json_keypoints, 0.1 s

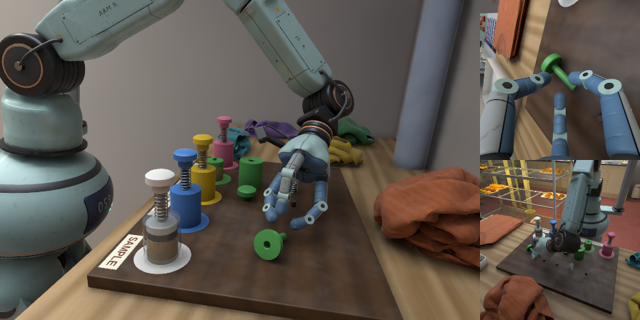R 455 -237 64, -39 -69 -60, 29 53 -80, 28, tips 0 -22 146, 19 11 147, -19 11 147. Base. Camera 368 -687 297, 3 95 -31, 100 -2 4
{"arm": {"points": [502.3, -153.5, 136.2, 448.4, -249.5, 82.8, 462.4, -224.3, 44.7], "thumb": [0.0, -22.3, 146.3], "index": [18.9, 10.6, 146.8], "middle": [-18.8, 10.9, 146.5]}, "base": [0.0, 0.0, 0.000]}

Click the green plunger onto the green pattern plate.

{"arm": {"points": [505.6, -160.4, 127.2, 447.5, -254.1, 73.9, 462.7, -229.3, 35.6], "thumb": [0.0, -22.2, 147.2], "index": [19.2, 10.7, 147.0], "middle": [-19.0, 11.1, 146.7]}, "base": [-0.1, 0.0, 0.000]}
